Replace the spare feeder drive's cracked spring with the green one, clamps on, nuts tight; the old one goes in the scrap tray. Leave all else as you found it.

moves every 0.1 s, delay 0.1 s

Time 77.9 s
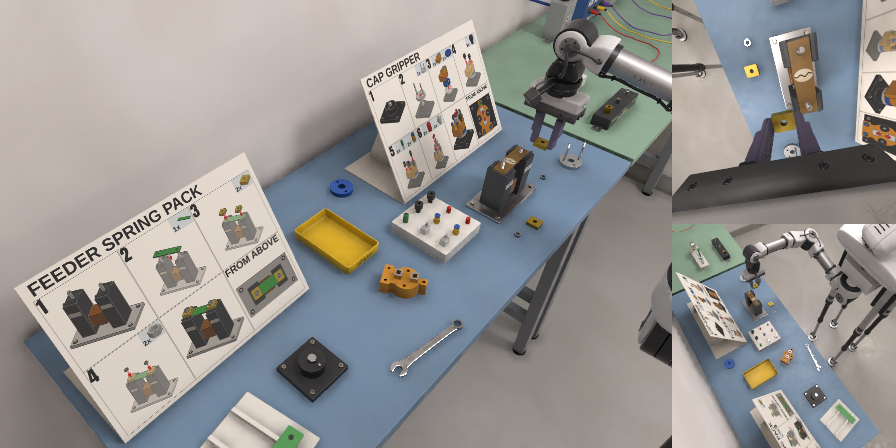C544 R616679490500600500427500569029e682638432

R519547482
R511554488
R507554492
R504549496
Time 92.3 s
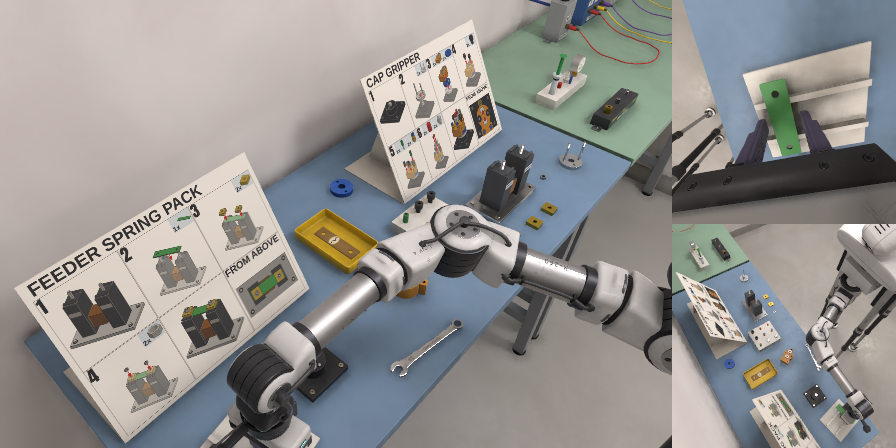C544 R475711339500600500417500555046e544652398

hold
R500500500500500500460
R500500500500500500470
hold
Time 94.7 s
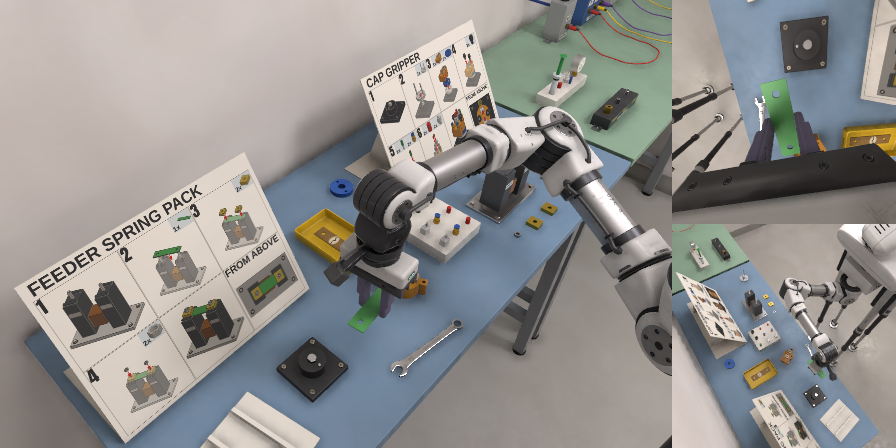C544 R518680393500600500420500560029e594636444

R536494548500502500500
R537495549500502500500
R537495548
R536495548501502499500
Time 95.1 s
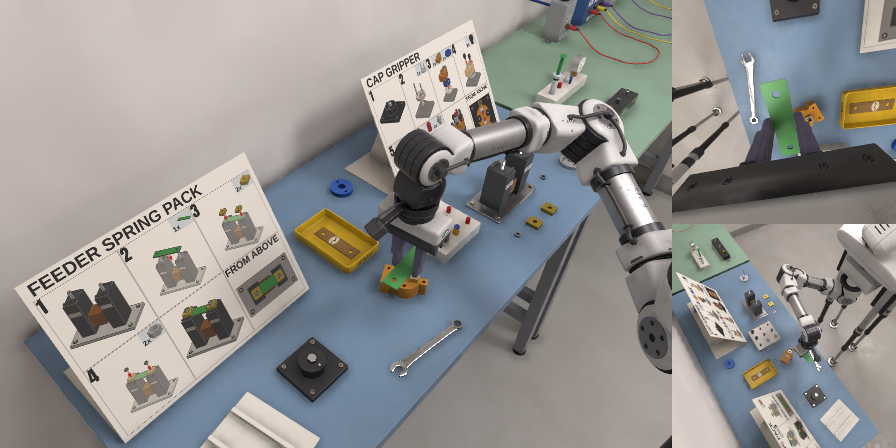C544 R535677415499600499422500562029e615638451

R536495548
R536496548500502499500
R536496548500502500500e550496496
R536496548e548493493
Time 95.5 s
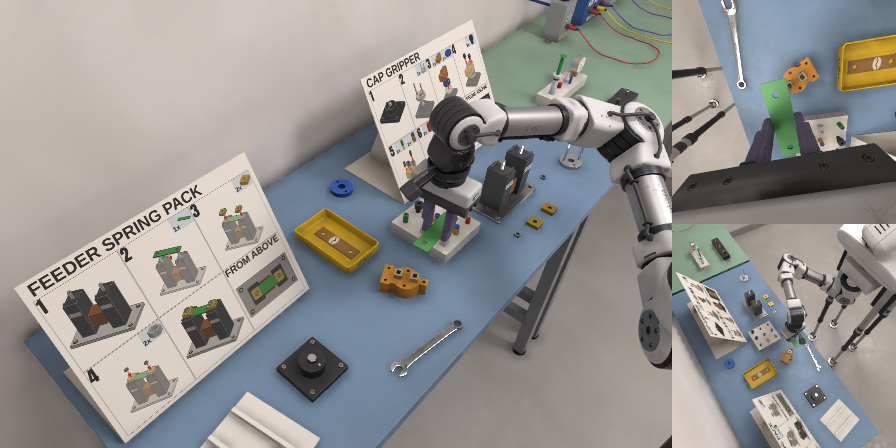C544 R549676434500600499423500564029e635641453

R537496548501502500500e543498493
R537497548e538505494
R536498549500502499500e537495489
R536497548500502499500e533493488
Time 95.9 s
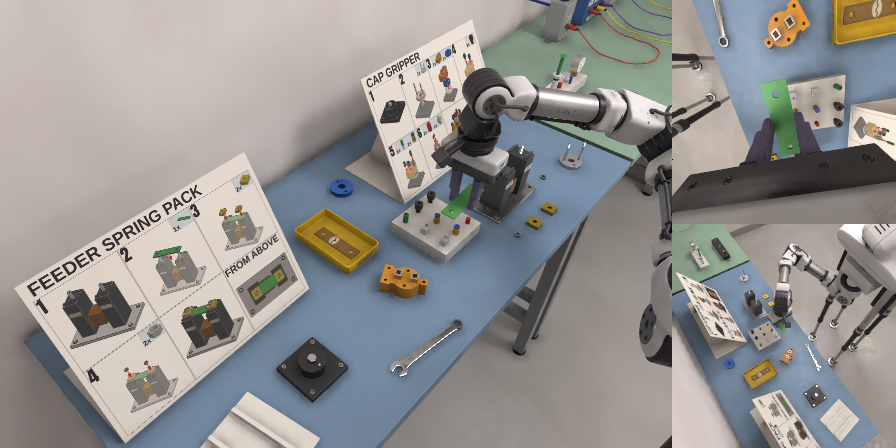C544 R563675451500600500424500566029e652640449

R536497548501502500500e528498490
R537498548501502500500
R536499549
R536500548500501500500e517499492
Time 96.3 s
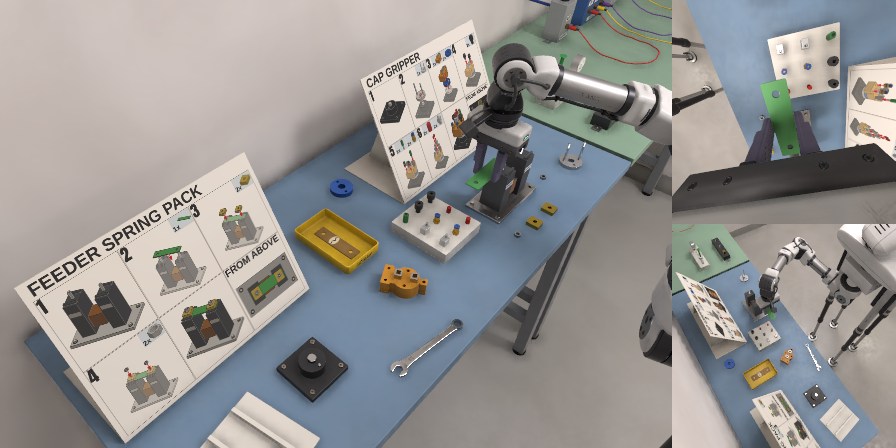C544 R580673473500600500426500568029e662641446

R536502548500501500500e515492490
R535504546
R531507541501501500500
R520512527
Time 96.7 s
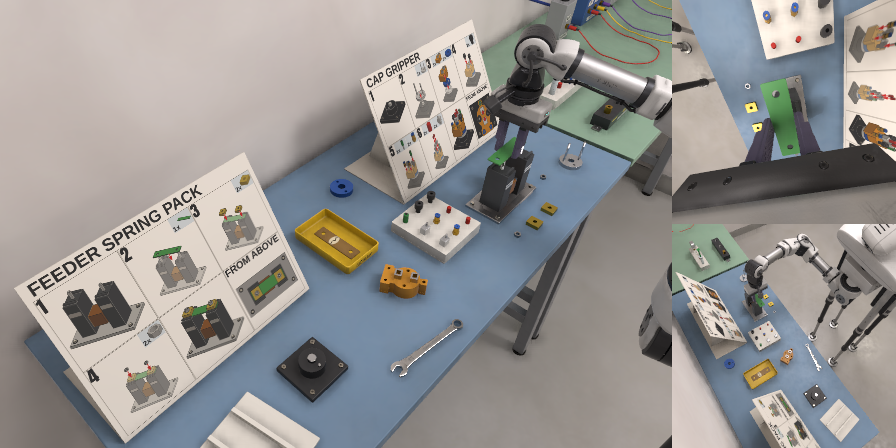C544 R594675491500600499427500569029e667640443

R510513514
R502509504
hold
R500500500
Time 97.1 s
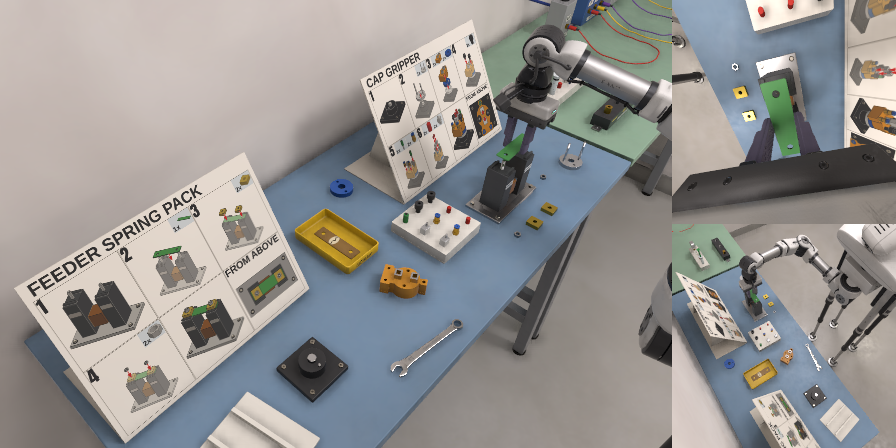C544 R597679495500600500427500569029e668642443

hold
hold
R499504500
R499509500
R500511500
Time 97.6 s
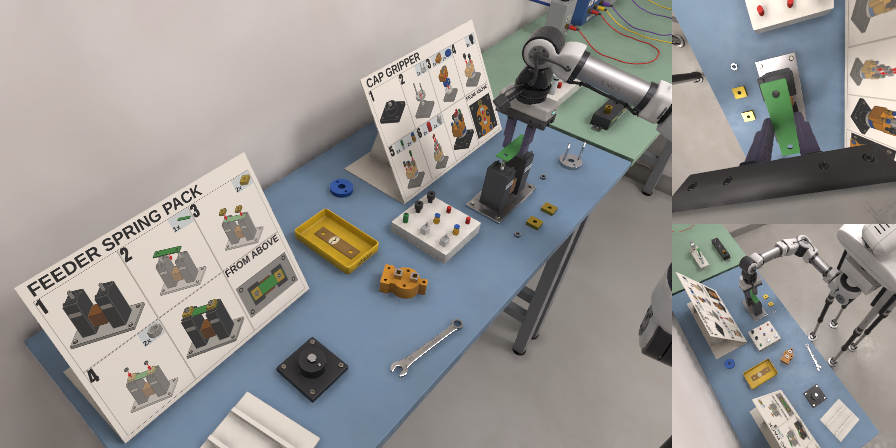C544 R596681495500600500427500569029e668643444

R501509500
hold
R500502500
hold
